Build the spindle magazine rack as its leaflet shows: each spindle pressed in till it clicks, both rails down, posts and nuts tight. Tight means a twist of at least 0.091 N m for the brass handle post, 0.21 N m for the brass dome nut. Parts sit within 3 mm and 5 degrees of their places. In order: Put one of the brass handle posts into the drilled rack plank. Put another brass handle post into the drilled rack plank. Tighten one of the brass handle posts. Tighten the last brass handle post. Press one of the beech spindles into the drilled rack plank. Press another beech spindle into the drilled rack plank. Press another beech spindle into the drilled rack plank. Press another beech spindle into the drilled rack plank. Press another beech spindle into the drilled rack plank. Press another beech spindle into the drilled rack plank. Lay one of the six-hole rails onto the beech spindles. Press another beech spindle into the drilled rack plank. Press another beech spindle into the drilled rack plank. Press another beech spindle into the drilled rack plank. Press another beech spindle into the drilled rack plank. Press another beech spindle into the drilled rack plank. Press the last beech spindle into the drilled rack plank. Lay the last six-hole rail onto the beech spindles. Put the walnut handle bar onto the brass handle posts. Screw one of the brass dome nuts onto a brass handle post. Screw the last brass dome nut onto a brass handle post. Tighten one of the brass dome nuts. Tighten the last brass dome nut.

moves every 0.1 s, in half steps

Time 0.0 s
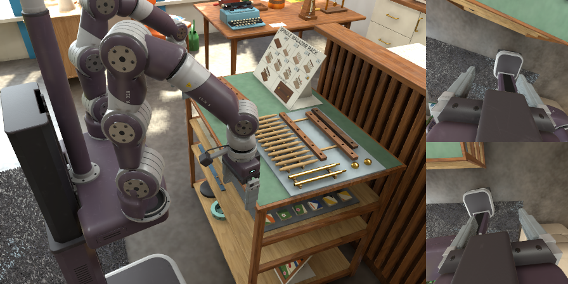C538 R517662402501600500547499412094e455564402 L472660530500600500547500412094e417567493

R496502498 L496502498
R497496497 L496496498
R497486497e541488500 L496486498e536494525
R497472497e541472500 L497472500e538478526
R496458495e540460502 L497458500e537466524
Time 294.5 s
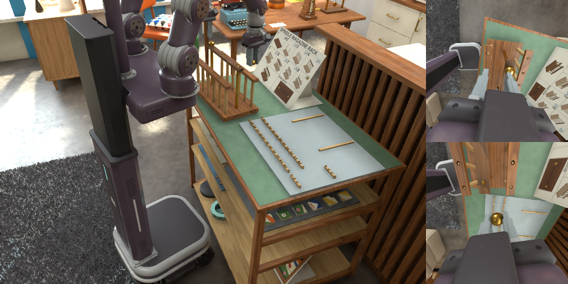C538 R542657585500600500579500561026e503557543 L496654650499600500593501537038e452552614

R424498561500476500500 L538500518
R439500549500480500500
R461500528501488502500
hold
hold
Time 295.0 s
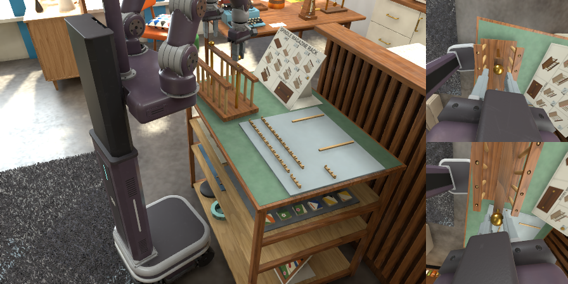C538 R530657595500600500570500572026e498557548 L501654652500600500594500534038e455555615

R498500501
hold
hold
R493500501 L493502501
R491502502 L490502500
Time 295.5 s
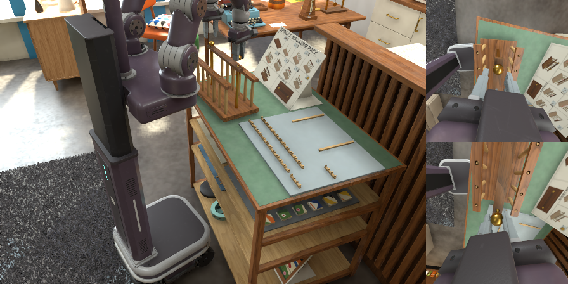C538 R530657595499600500570500572026e498557548 L501654652500600500594500534038e455555616

hold
hold
L496502501
hold
R497502500 L497508500
R499508498500500497500 L504524499
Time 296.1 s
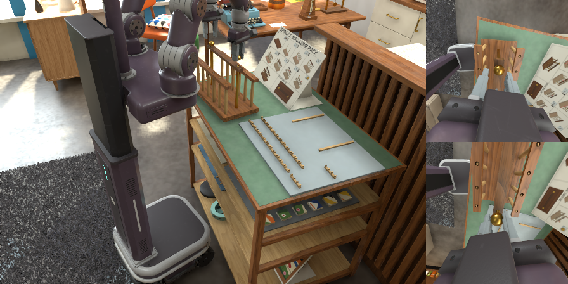C538 R530657595500600500570500572026e498557548 L501655652500600500594500534038e455555616

R502518499 L510540500
R502524499 L506540501
R500524500 L500532500
R496512501 L496516501
L494506499500500500500
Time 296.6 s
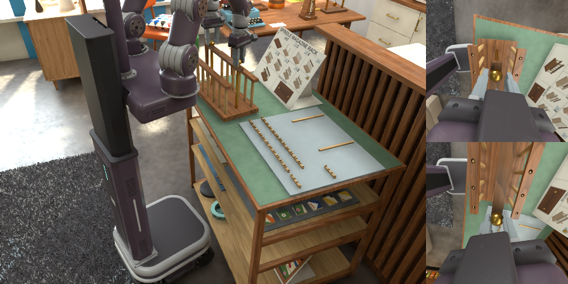C538 R531662595500600500570500572026e499560549 L503663652500600500594500534038e459559618

hold
hold
L496500501
hold
R497502500
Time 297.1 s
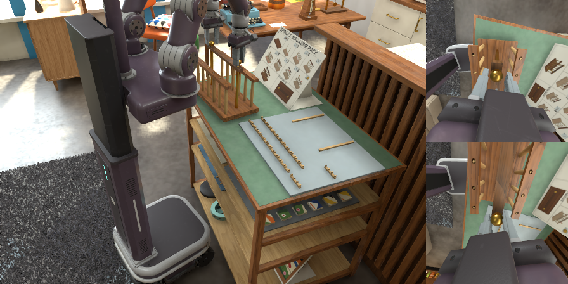C538 R531662595500600500570500572026e499560549 L503663652500600500594500534038e459559618

R499502498 L497500500
hold
hold
hold
R494506502 L494506499
R491510502 L494510499
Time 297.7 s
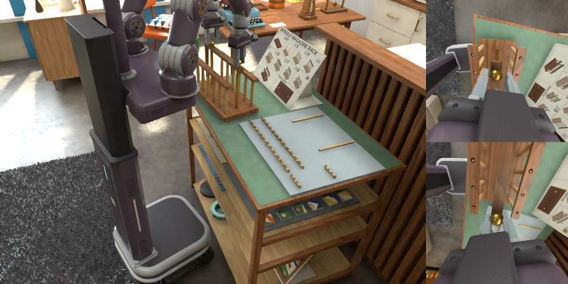C538 R531662595500600500570500572026e499560549 L503663652500600500594500534038e459559618

R493512501 L494508499
R496510501
hold
R496502501
hold
